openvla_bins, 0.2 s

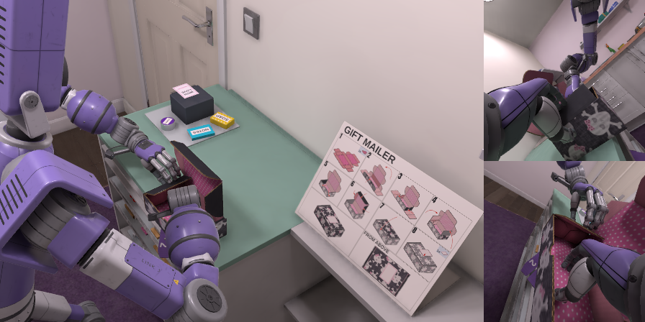R -158 178 1353, 6 76 65, -19 -63 75, 46, tips 15 16 124, 21 77 125, 4 77 126, -13 78 122. L -214 57 1404, 57 82 8, -41 19 89, 52, tips 15 -14 124, 21 -82 125, 4 -80 125, -13 -80 121. Base. Camera 1817, 1 -77 -64

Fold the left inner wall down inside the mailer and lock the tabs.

128 128 128 128 128 128 134 128 128 128 128 128 128 128 128 128 128 128 128 133 129 129 153 118 121 137 128 128 128 128 128 128 128 128 128 128 128 128 128 128 128
